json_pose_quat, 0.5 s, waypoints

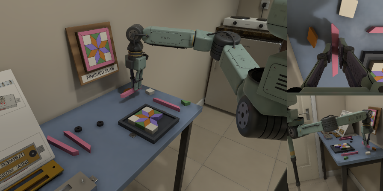R 795 17 67, 1 0 -100, -96 -28 -1, 14. Base. Camera 71 487 486, 71 -51 -48, -58 -82 2
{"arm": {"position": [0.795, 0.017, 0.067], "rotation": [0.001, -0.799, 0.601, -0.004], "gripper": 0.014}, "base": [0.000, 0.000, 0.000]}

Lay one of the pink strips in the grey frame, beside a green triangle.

{"arm": {"position": [0.677, 0.075, 0.067], "rotation": [0.000, -0.800, 0.600, -0.001], "gripper": 0.008}}
